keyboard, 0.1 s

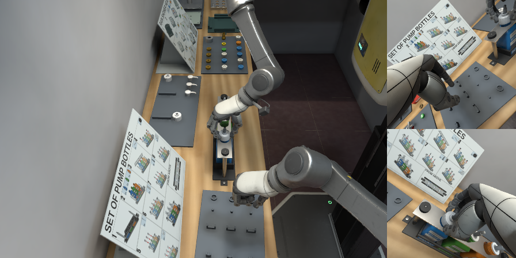R 76 758 740, 0 100 -1, -100 0 5, 28, tips 15 29 134, 27 72 135, 7 75 135, -11 47 60. L 120 747 473, 0 100 0, 95 0 -30, 12, tips 15 -31 134, 16 -71 136, 7 -47 80, -11 -44 71. Base. Camera 1760, -3 70 71, 100 4 0

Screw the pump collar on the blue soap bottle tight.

R> x14 thumb 0 -10 3 index 1 5 1 middle 0 6 2 L> x1
